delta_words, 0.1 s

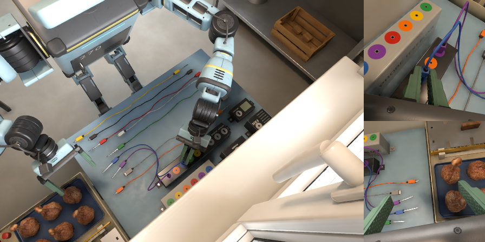R -306 797 140, 41 82 -40, -70 0 -72, 110. L 34 912 226, -31 71 -64, -90 0 43, 12. Base. Camera 991, 2 92 39, 100 -3 0

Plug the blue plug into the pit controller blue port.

R right 0 L down 9 close 12 B500500500
